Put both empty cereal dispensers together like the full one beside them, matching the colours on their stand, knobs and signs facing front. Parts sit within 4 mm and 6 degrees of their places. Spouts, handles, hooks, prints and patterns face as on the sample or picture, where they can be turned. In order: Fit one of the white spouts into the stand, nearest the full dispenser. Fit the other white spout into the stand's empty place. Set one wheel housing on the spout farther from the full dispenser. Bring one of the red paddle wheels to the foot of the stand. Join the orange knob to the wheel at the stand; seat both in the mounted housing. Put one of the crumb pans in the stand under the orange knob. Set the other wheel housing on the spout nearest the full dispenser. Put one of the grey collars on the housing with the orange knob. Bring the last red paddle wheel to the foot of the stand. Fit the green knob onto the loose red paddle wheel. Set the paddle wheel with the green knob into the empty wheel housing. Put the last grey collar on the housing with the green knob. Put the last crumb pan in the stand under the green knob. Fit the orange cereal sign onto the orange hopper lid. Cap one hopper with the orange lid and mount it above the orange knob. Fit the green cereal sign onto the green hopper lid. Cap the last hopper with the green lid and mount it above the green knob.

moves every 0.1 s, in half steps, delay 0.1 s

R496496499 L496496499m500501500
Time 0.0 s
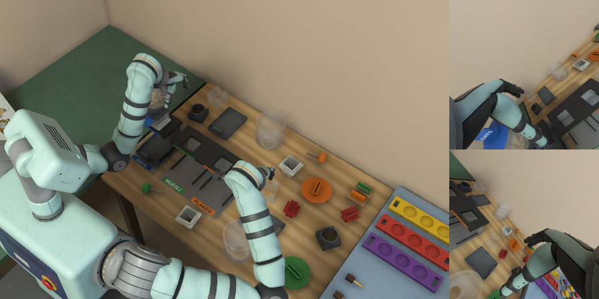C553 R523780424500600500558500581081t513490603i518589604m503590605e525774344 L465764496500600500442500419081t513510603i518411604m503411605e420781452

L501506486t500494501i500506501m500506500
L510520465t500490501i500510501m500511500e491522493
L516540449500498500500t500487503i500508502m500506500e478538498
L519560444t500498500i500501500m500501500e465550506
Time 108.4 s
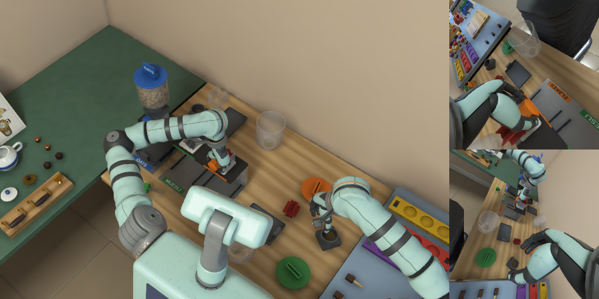C553 R561767392507597478470523593047t513510604i518569605m503569605e611742327 L491819472466589530430455555021t513483605i513436606m505462553e421781463

Lt500508500i500494500
Lt500504500i500498500m500500505
L500496496i500502500m500500505
L501490493i500502500
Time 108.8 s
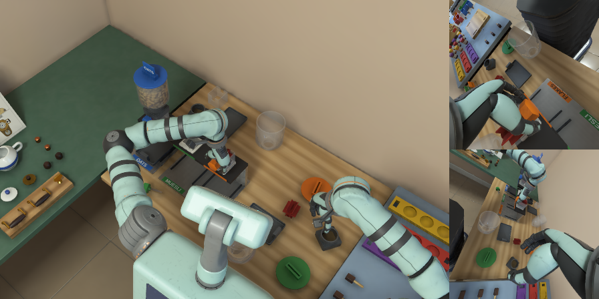C553 R561767392507597478470523593047t513510604i518569605m503569605e611742327 L491819472466589530430455555032t513491604i513429606m505463558e421781463

L504480489m500501503
L502470481m500500502
L502468477
L501478484
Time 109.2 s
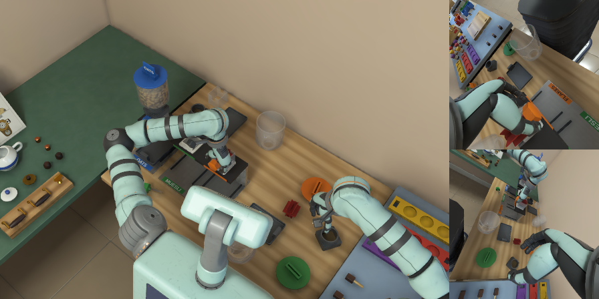C553 R561767392507597478470523593047t513510604i518569605m503569605e611742327 L492815469466589530430455555031t513491604i513431605m505463562e422778463

hold
hold
L499498498
hold
Lt500502500i500497500m500500503
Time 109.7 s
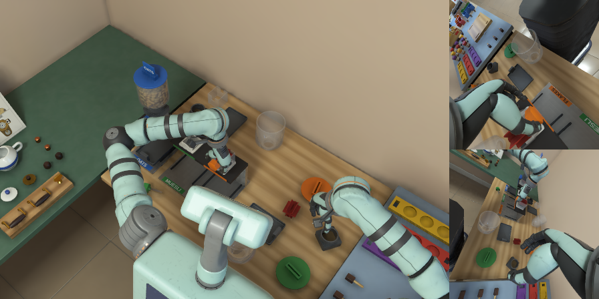C553 R561767392507597478470523593047t513510604i518569605m503569605e611742327 L492813468466589530430455555031t513491604i513431605m505463562e422778463

Lt500508501i502490501m499496519
Lt500515500i503487500m498478536
Lt500517499i504484499m498456538
Lt500512498i503489498m499453524
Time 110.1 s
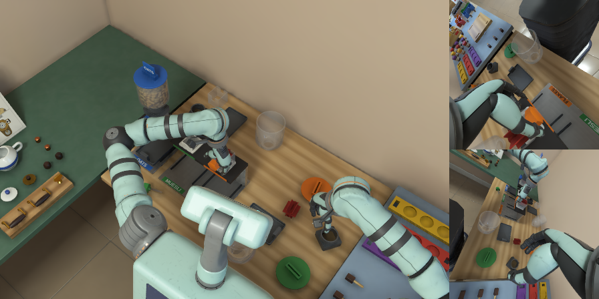C553 R561767392507597478470523593047t513510604i518569605m503569605e611742327 L492813468466589530430455555060t513504605i516418606m503445598e422778463

Lm500466507
Lm500484499
Lm500494499
hold
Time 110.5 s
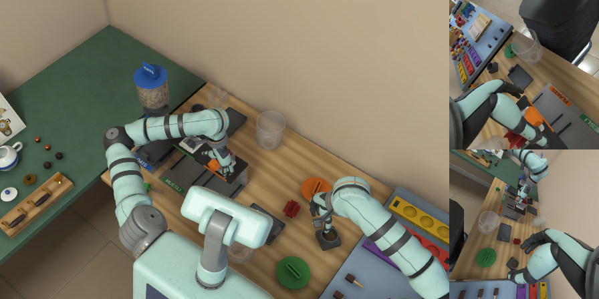C553 R561767392507597478470523593047t513510604i518569605m503569605e611742327 L492813468466589530430455555081t513510603i517411604m503411605e422778463

L499492498t500493501i500502501m500504500
L499468507498488496500t500488501i500508501m500510500
L499444521496474493500t500485501i500511501m500513500
L499440552494464492500t500487500i500511500m500513500
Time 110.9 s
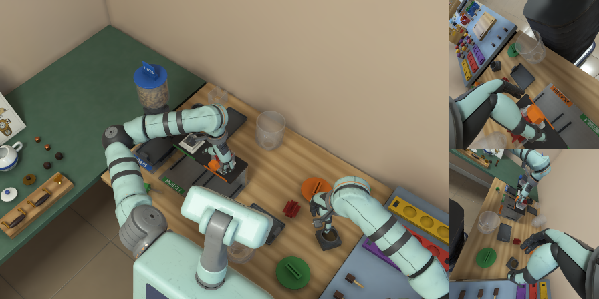C553 R561767392507597478470523593047t513510604i518569605m503569605e611742327 L492807470466590525424457548068t513499605i517419607m503420605e421774463

L500450585493456490500t500488500m500512500
L500476607494452487500t500487500i501507499m500512500e516508505
L498500617497450486500t500492500i501511500m500512500e521524507
L496522618499448485500t500494500i500512500m500507500
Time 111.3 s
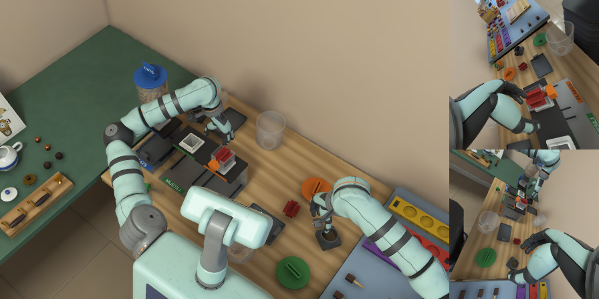C553 R561767392507597478470523593047t513510604i518569605m503569605e611741327 L492801492468595508408467520041t513485605i518430605m503434605e424774464

L497536615499448485500t500496500i500511500m500505500
L497548611501448484500i500505500m500503500
L499560606504448485500m500502500
L498570599506448486500t501486497i500509498m500506499
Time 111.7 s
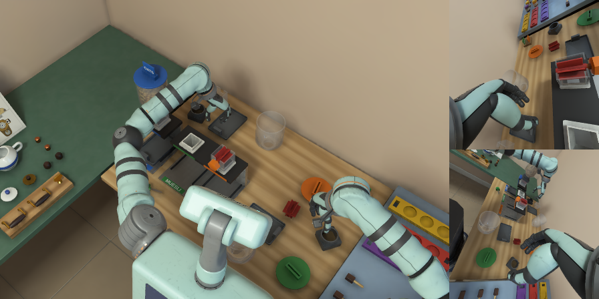C553 R561767392507597478470523593047t513510604i518569605m503569605e611741327 L492812517479598495404479482030t513482605i518439605m503440605e430781465

L496578591509448487500t500497499i500503499m500501500
L497586580511448486500t500502500i500499500
L498594568511448486500i500496501
L498596550510452488500
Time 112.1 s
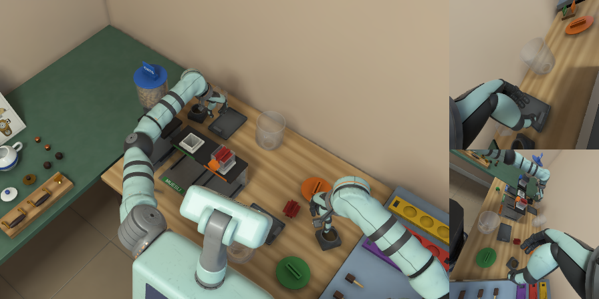C553 R561767392507597478470523593047t513510604i518569605m503569605e611741327 L492832535492600494418490444026t513479604i518441605m503441605e436790465

L499592534511456490500
L498580519512462492500
L498564505509472496500
L500536500505486497500
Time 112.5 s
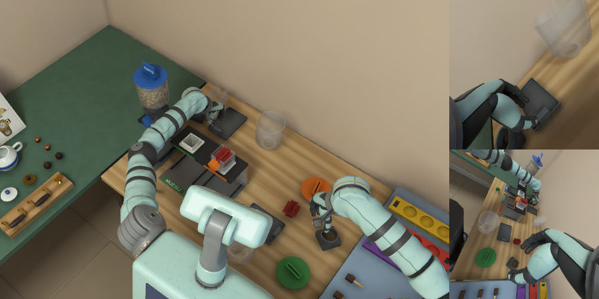C553 R561767392507597478470523593047t513510604i518569605m503569605e611741327 L492851541500600499437499422028t513481604i518440605m503441605e437799463

hold
hold
hold
L499518494500496500500
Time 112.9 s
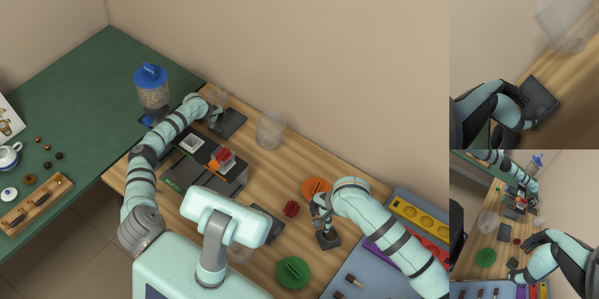C553 R561767392507597478470523593047t513510604i518569605m503569605e611741327 L492852541500600500438500422028t513481604i518440605m503441605e437800463

L501540493500494500500
L502540495
L501530497
L499516498
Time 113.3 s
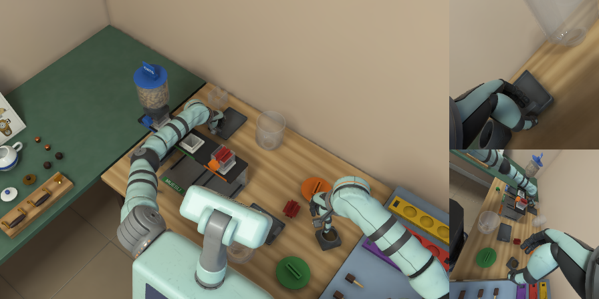C553 R561767392507597478470523593047t513510604i518569605m503569605e611741327 L492860541500600500440500420028t513481604i518440605m503441605e439804462

L500502496
hold
Lt500497500i500503500m500502500
Lt500495500i500505500m500504500
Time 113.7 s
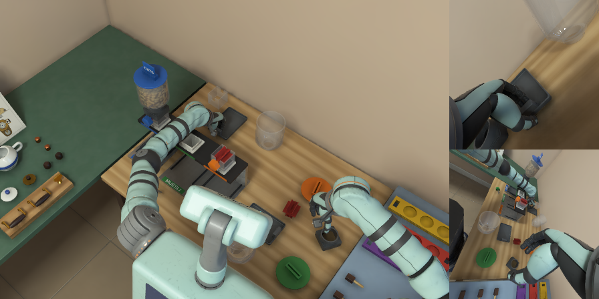C553 R561767392507597478470523593047t513510604i518569605m503569605e611741327 L493861541500600500440500420027t513481604i518441605m503441605e439804462

Li500505500m500504500
Lt500496500i500505500m500505500
Lt500497500i500505500m500505500
Lt500497500i500505500m500505500
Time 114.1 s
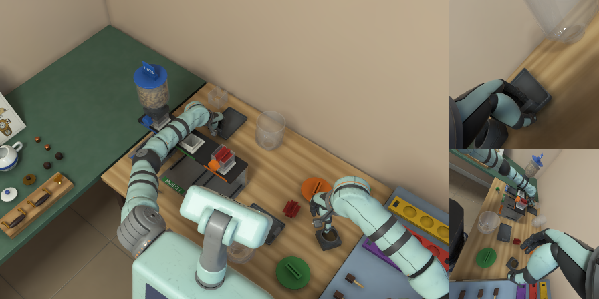C553 R561767392507597478470523593047t513510604i518569605m503569605e611741327 L493861541500600500440500420016t513476604i518447605m503447605e439804462

Lt500497500i500505500m500505500
Lt500496500i500506500m500505500
Lt499496500i500506500m500505500
Lt500499500i500502500m500501500
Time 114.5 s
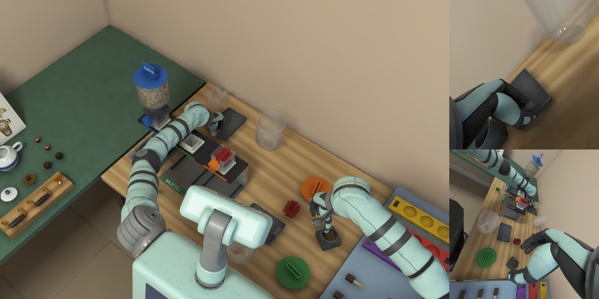C553 R561767392507597478470523593047t513510604i518569605m503569605e611741327 L493861541500600500440500420009t513474605i518452606m503452606e439804462

Lt500493498i499504498m500501499
Lt501486495i499507496m501503498
Lt502483493i499510495m501505497
Lt502484495
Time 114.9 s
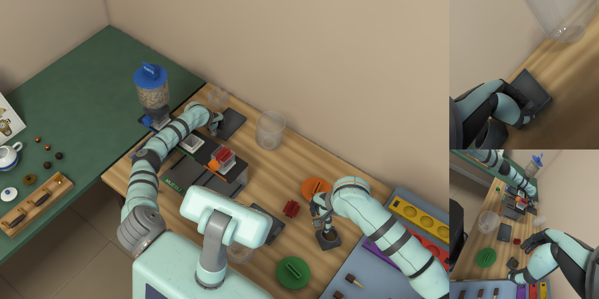C553 R561767392507597478470523593047t513510604i518569605m503569605e611741327 L493861541500600500440500420007t513472604i518453605m504452605e439804462

Lt502484495i499511496m500506498
Lm500506498
hold
L499490498
L499466498
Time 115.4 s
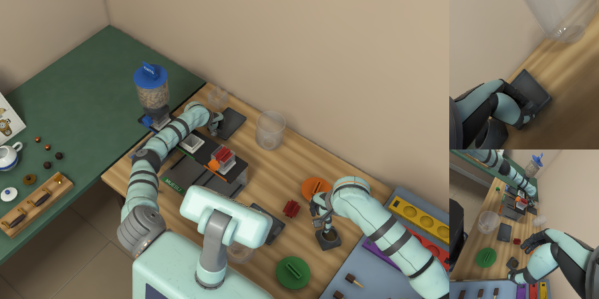C553 R561767392507597478470523593047t513510604i518569605m503569605e611741327 L492861541500600500440500420007t513472604i517452605m504452605e439804462

L500438496
L504412485e471460510
L507396474
L513390458
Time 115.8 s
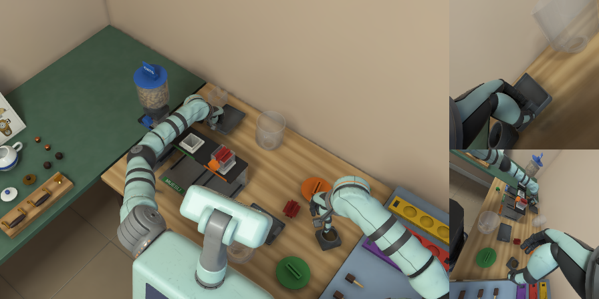C553 R561767392507597478470523593047t513510604i518569605m503569605e611741327 L493843538500600500440500420007t513471604i517452606m504452606e432796463

L516392443
L521398429
L523404421
L525414416
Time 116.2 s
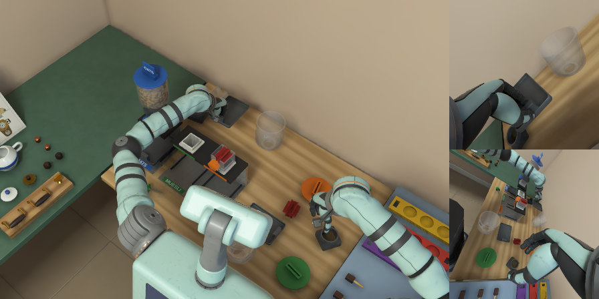C553 R561767392507597478470523593047t513510604i518569605m503569605e611741327 L497824526500600500440500420007t514471604i517452606m504452606e423786463

L529420410
L531424404
L531428400t500485494i500512495m500506497
L532436397
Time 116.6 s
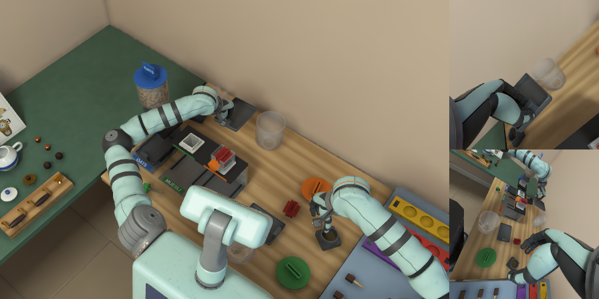C553 R561767392507597478470523593047t513510604i518569605m503569605e611741327 L504806504500600500440500420007t513471604i517452606m504452606e420777462

L532440395
L533444392
L532450390
L534458389
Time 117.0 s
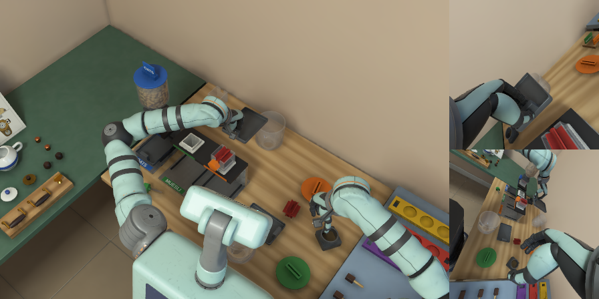C553 R561767392507597478470523593047t513510604i518569605m503569605e611741327 L510796483500600500440500420007t513471604i517452606m503452606e424769463

L536464388
L533472392
L532482397
L526492413
